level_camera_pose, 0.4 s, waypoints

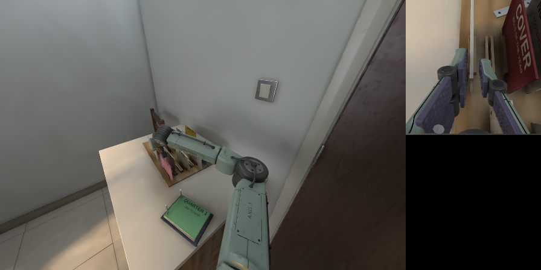R -272 445 637, -44 66 61, 81 0 59, 14. Base. Camera 552, 0 50 86, 100 0 0
R432611409456566561581500559014 B500500500

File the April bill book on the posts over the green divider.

R432612410456566561581500559000
